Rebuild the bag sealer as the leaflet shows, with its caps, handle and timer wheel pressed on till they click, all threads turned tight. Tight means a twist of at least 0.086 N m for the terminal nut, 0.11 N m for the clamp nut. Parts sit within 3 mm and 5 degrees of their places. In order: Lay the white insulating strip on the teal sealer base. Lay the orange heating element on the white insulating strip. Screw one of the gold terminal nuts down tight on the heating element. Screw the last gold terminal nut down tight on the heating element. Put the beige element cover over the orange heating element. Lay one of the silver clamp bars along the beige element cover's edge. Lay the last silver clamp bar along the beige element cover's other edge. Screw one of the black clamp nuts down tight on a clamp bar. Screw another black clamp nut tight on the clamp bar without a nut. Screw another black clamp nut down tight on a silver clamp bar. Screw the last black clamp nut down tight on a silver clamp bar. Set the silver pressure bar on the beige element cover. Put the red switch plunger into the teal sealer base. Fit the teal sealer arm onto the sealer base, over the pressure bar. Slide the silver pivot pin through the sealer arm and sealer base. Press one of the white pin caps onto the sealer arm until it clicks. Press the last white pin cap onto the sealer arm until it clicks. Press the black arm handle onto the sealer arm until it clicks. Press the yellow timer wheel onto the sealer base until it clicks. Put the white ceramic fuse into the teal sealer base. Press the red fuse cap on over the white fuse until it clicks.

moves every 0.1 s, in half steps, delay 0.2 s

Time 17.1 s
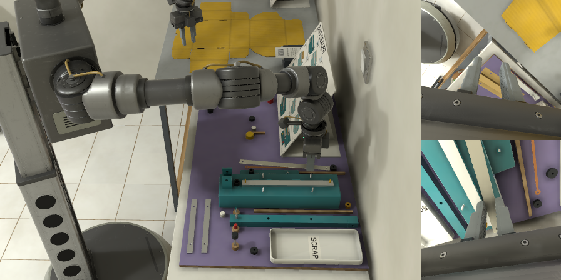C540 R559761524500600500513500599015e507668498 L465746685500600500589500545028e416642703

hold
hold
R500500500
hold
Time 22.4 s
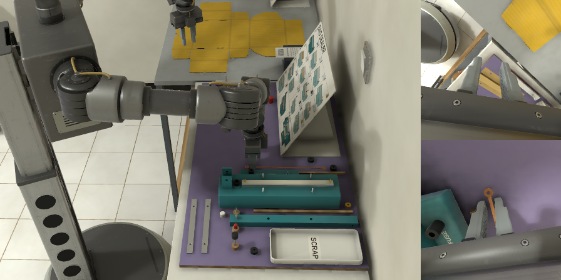C540 R518786554499600500506500600013e507686503 L465746685500600500589500545028e416642703

hold
hold
R500504500500502500495
hold
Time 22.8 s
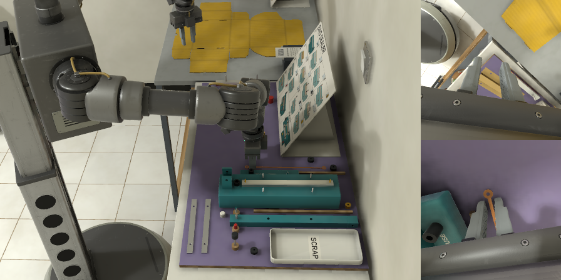C540 R518787554500600500506500600013e507687503 L464746685500600500589500545028e416642703

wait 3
R497504500
R493504501
R484504500
R480504501
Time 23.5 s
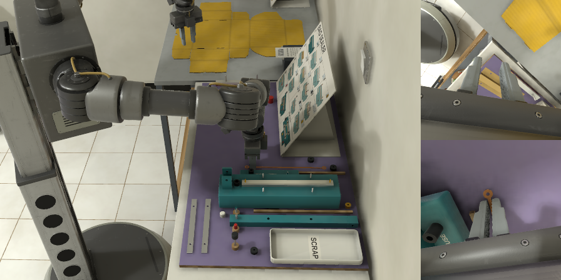C540 R518787554500600500507500600007e507687503 L465746685500600500589500545028e416642703

R479504500
R482504500
R482504500
R482504500
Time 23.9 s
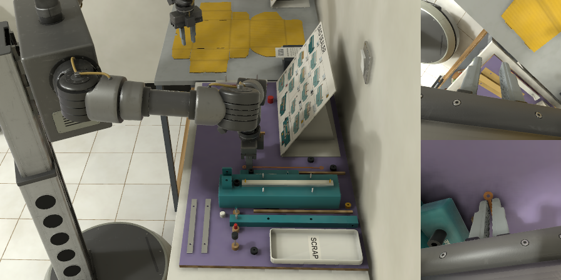C540 R515787554500600500507500600007e507687502 L464746685500600500589500545028e416642703

R480504501
R480504501
R480504501
R482504500
